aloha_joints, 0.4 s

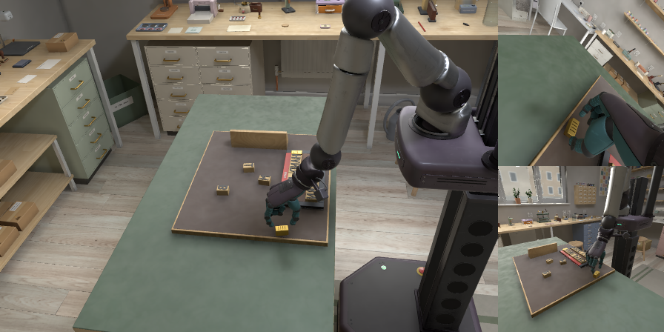R joints -34 47 -5 122 17 -26 1, 449 197 64, 0 0 -100, 97 23 0, 27, tips 15 18 124, 15 76 126, 7 43 74, -10 40 66, -21 39 60. Torso joints 779. Base. Camera 336 1000 901, 18 -77 -62, -98 -18 -7
[-0.589, 0.828, -0.089, 2.132, 0.291, -0.453, 0.012, 0.28, 0.015, 0.018, 0.124, 0.015, 0.076, 0.126, 0.007, 0.043, 0.074, -0.010, 0.040, 0.066, -0.021, 0.039, 0.060, 0.779, 0.000, 0.000, 0.000]

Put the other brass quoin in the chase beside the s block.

[-0.554, 0.892, -0.063, 2.112, 0.252, -0.498, 0.029, 0.19, 0.015, 0.023, 0.124, 0.015, 0.070, 0.126, 0.007, 0.043, 0.074, -0.010, 0.041, 0.065, -0.021, 0.039, 0.059, 0.779, 0.000, 0.000, 0.000]
